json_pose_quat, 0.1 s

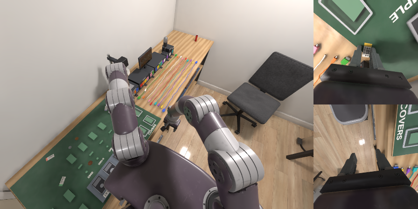R 339 134 868, 0 0 -100, -1 100 0, 57. L 380 525 824, 1 -2 -100, -54 84 -3, 27. Base. Head 31 56. Camera 2 39 1656, 47 29 -83, 52 -85 0
{"right": {"position": [0.339, 0.134, 0.868], "rotation": [0.001, -0.003, 1.000, 0.001], "gripper": 0.057}, "left": {"position": [0.380, 0.525, 0.824], "rotation": [0.004, -0.284, 0.959, -0.013], "gripper": 0.027}, "base": [0.000, 0.000, 0.000], "head": [0.550, 0.979]}

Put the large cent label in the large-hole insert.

{"left": {"position": [0.383, 0.514, 0.820], "rotation": [0.003, -0.179, 0.984, -0.018]}}
